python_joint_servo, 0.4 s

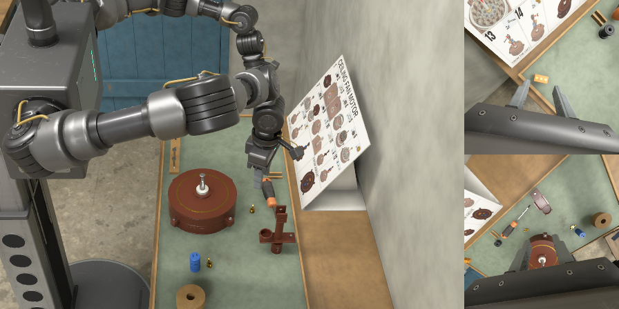R joints 116 11 -124 93 -60 24 15, 552 -127 253, -1 0 -100, -42 -91 0, 43. L joints 67 51 -77 73 -60 5 51, 606 386 78, 24 -37 -90, -83 -55 1, 46. Torso joints 811. Base. Camera 405 -1148 1294, 5 73 -69, 100 -4 4
right.servo_j([2.026, 0.197, -2.171, 1.628, -1.041, 0.428, 0.266])
right.gripper.move(0.043)
left.servo_j([1.168, 0.898, -1.349, 1.267, -1.049, 0.085, 0.891])
left.gripper.move(0.046)
torso.move(0.811)
base.move(0.000, 0.000, 0.000)

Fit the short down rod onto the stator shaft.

right.servo_j([1.928, 0.210, -2.227, 1.415, -1.041, 0.433, -0.350])
left.servo_j([1.170, 0.902, -1.347, 1.273, -1.052, 0.085, 0.893])
torso.move(0.809)
